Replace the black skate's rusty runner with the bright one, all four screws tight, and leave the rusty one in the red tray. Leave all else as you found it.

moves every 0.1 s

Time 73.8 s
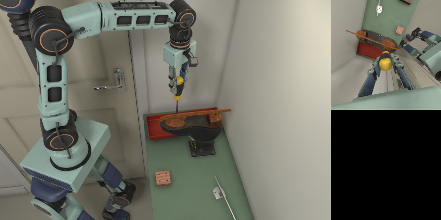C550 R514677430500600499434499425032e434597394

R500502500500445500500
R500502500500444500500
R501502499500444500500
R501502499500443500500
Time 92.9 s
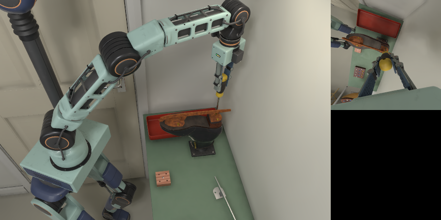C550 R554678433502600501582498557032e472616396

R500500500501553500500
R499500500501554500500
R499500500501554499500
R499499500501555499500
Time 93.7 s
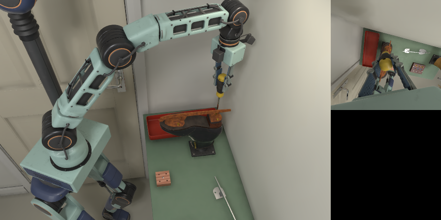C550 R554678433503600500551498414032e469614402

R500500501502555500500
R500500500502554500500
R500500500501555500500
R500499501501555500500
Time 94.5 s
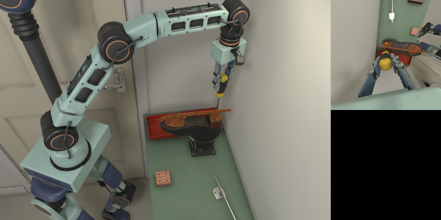C550 R554678434502600500409502458032e468615408

R500500500501547500500
R500501500501539500500
R500502500500522500500
R500504500500505500500
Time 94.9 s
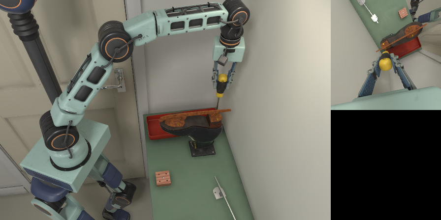C550 R554678434502600500401502512032e467616411

R500503500500484500500
R500502500499467500500
R500502500499455500500
R500502499499448500500
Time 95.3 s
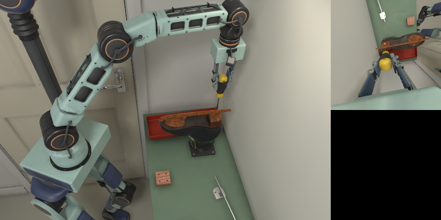C550 R554678434502600500405502470032e467615409

R500502499499446500500
R500502500498445500500e501499496
R501502500498444500500
R501502500498444500500
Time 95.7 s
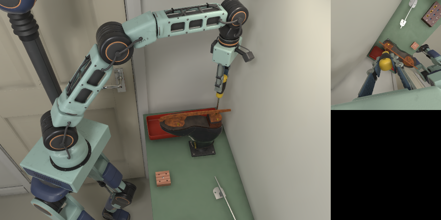C550 R553678434503600499456501410032e468615406

R501502499499444500500
R501502499499445500500
R501502499498444500500
R501502500498445500500
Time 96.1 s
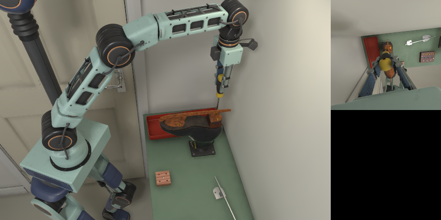C550 R553678433503600500538499408032e469614403

R501502499499446500500
R501502499499445500500
R501502500498445500500
R501502500498444500500
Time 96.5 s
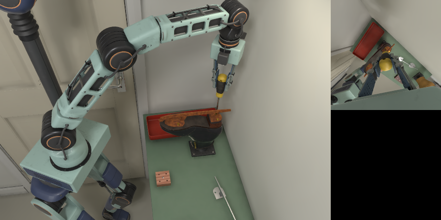C550 R554678433503600500594497465032e470615400

R501502500499445500500
R501502500499444500500
R501502500498445500500
R501502500498444500500
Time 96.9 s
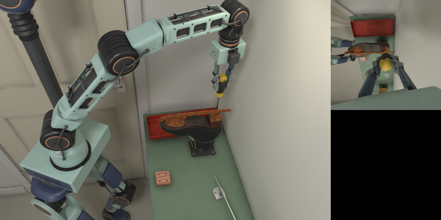C550 R554678433503600500589497546032e471615396

R501502500499445501500
R501502500499445501500
R501502500499451500500
R500502500499460500500
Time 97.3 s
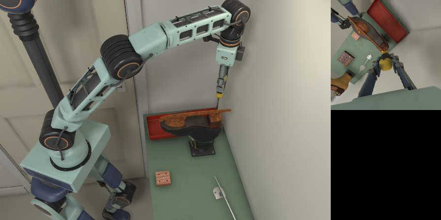C550 R554678433502600501531499595032e473617394

R501502500499476500500
hold
R501502500500498500500
hold
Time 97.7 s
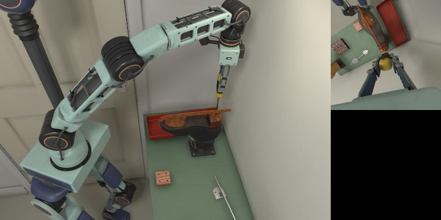C550 R554678433502600501510499599032e474617393

hold
R500500500500501500500
R500498500500504500500
R500497500500517500500
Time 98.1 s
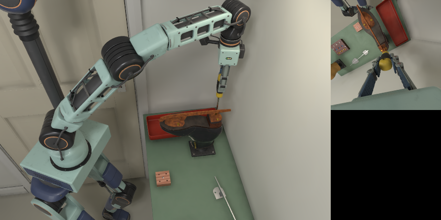C550 R554678433502600501512499599032e474617393

R500498500501532500500
R500500500501543499500
R500500499501551499500
R499499499502553500500
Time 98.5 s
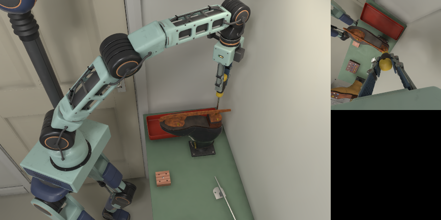C550 R554677433503600501568498573032e472616395

R500499499502554500500
R500500500501555500500
R499500501501555500500
R499500500501554500500
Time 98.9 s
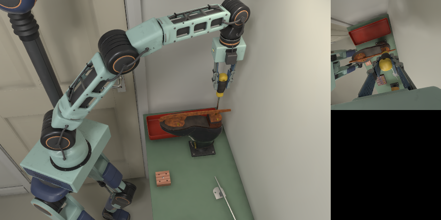C550 R554677433503600500600497500032e471615398

R500499499502555500500
R500499500502554499500
R500499501501555500500
R499500501501555500500
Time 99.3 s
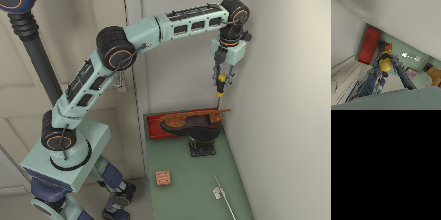C550 R554677433503600500567498426032e469615401

R500501500501555500500
R500500499502555500500
R500499500502554500500
R500499501501554500500
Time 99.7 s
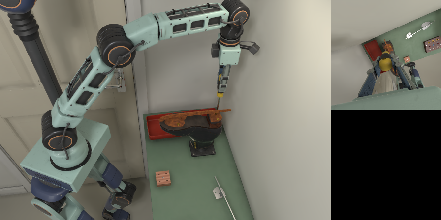C550 R554677433502600500490500401032e469615404

R500500501501553500500e497501511
R500500501501554500500
R500500500501554500500
R500500500501554500500
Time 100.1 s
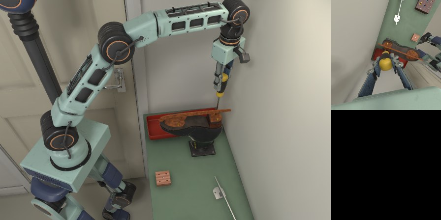C550 R554677434502600499420501440032e468615408

R500500500502553500500
R500499500501548499500
R500500500501539500500
R500502500500523500500
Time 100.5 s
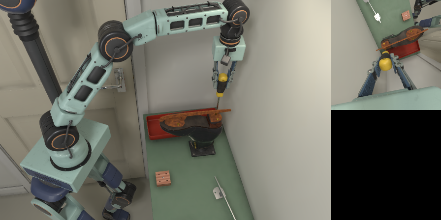C550 R554677434502600500400502506032e467616411

R501505500500505500500
R500503500500484500500
R500502500499467500500
R500502500499455500500
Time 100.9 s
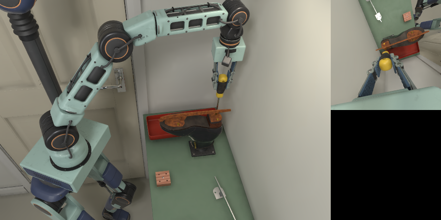C550 R554678434502600500401502488032e467615410

R500502499499449500500
R500502499499445500500
R500502500498445500500
R501502500498445500500
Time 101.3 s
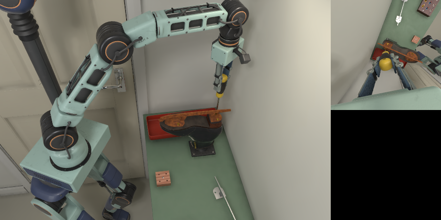C550 R553678434503600500439501421032e467615407

R501502499498444500500
R501502499499446500500
R501502499499444500500
R501502499498444500500
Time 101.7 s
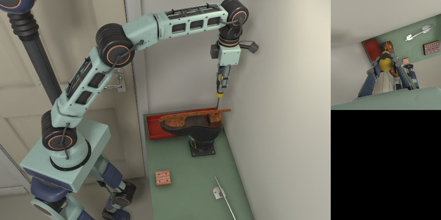C550 R553678433503600500518500402032e468614403

R501502500498446500500
R501502500498445500500
R501502499499445500500
R501502499499445500500
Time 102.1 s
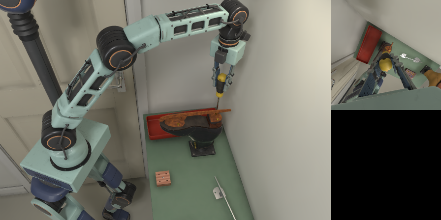C550 R554678433503600500585498447032e470614400

R501502500499446500500
R501502500498445500500
R501502500498445500500
R501502500499445500500
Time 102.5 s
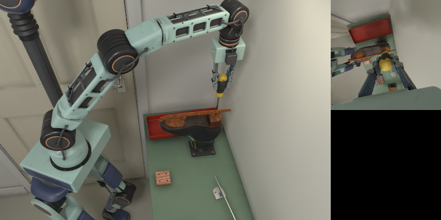C550 R554678433503600500596497526032e471615397

R502502500499445501500
R502502500498444501500
R501502500498446500500
R500502500499452500500
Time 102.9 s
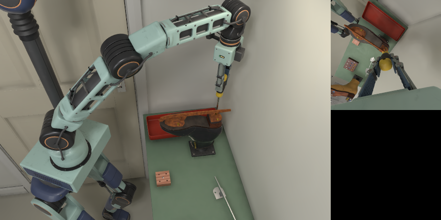C550 R554678434502600500546499589032e473617394

R501502500499460500500
R501502500500477501500
R501502500500491500500
R500502500
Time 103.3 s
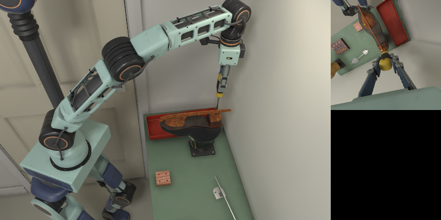C550 R554678433502600501510499600032e474617393

hold
hold
R501499500500501500500
R501497500500504500500
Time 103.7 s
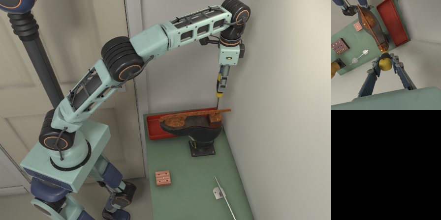C550 R554677433502600501510499599032e474617393

R500497500500517500500
R500499499501532499500
R500500499501544499500
R500500499502552500500
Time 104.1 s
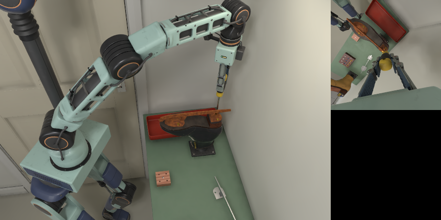C550 R554677433502600501551498586032e473616394

R500499500502554500500
R499499500501553500500
R499500500501554500500
R499500500501554500500
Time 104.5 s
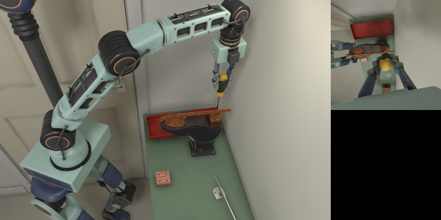C550 R554677433503600501598497520032e471615397

R499500500501554500500
R500500500502555500500
R500500500502555499500
R500499500501555500500
